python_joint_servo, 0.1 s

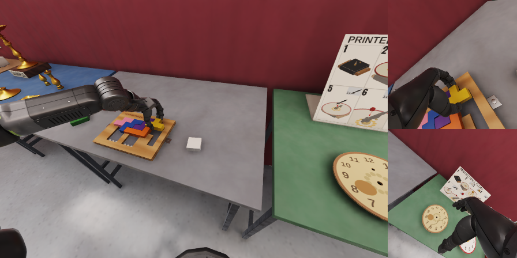R joints 31 113 32 115 -66 89 -145, 366 -344 1093, 0 0 -100, 100 0 0, 96, tips 15 -12 123, 21 106 124, 4 106 125, -13 107 122, -28 104 102. L joints 121 70 -110 110 69 -55 45, 557 327 800, 0 -1 -100, -100 5 0, 44, tips 15 -15 125, 24 -74 125, 7 -74 125, -10 -43 56, -22 -41 51. Torso joints 130. Base. Head 17 33. Camera 203 26 1200, 64 25 -73, 29 -95 -7
right.servo_j([0.539, 1.978, 0.558, 2.006, -1.153, 1.557, -2.526])
right.gripper.move(0.096)
right.move_thumb(0.015, -0.012, 0.123)
right.move_index(0.021, 0.106, 0.124)
right.move_middle(0.004, 0.106, 0.125)
right.move_ring(-0.013, 0.107, 0.122)
right.move_little(-0.028, 0.104, 0.102)
left.servo_j([2.116, 1.223, -1.914, 1.924, 1.210, -0.967, 0.787])
left.gripper.move(0.044)
left.move_thumb(0.015, -0.015, 0.125)
left.move_index(0.024, -0.074, 0.125)
left.move_middle(0.007, -0.074, 0.125)
left.move_ring(-0.010, -0.043, 0.056)
left.move_little(-0.022, -0.041, 0.051)
torso.move(0.130)
base.move(0.000, 0.000, 0.000)
head.move(0.302, 0.580)

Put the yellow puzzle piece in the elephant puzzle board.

left.servo_j([2.102, 1.222, -1.918, 1.925, 1.195, -0.955, 0.797])
left.gripper.move(0.029)
left.move_thumb(0.016, -0.033, 0.122)
left.move_index(0.023, -0.065, 0.124)
left.move_middle(0.006, -0.065, 0.123)
left.move_ring(-0.010, -0.044, 0.055)
left.move_little(-0.021, -0.041, 0.052)
